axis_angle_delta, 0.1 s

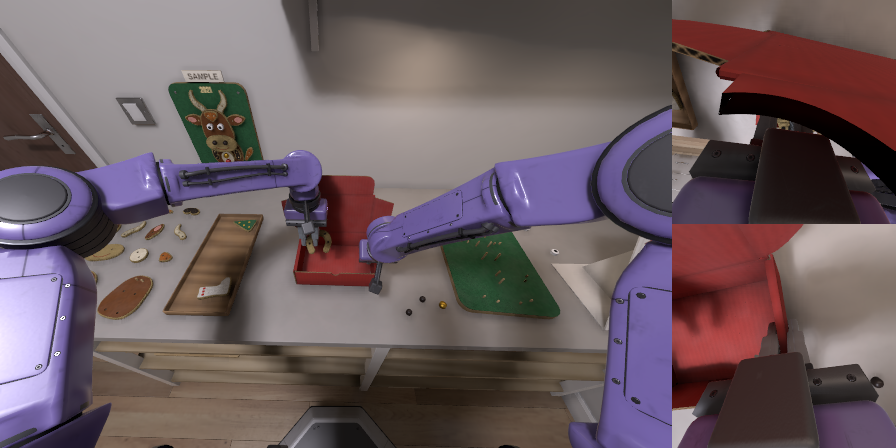R 513 -106 38, 43 -1 -90, -3 -100 0, 13. L 524 69 110, 0 0 -100, -2 -100 0, 20. Base. Head 0 45. Camera 130 0 562, 71 0 -71, 0 -100 0

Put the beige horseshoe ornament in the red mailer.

right position: 0.1 0.0 -0.2; rotation: -0.17 0.97 0.16 0.5; gripper: 0.0
left position: 0.4 -3.7 -3.6; rotation: -0.84 -0.54 -0.04 0.4; gripper: 1.6
base: 0.0 0.0 0.0
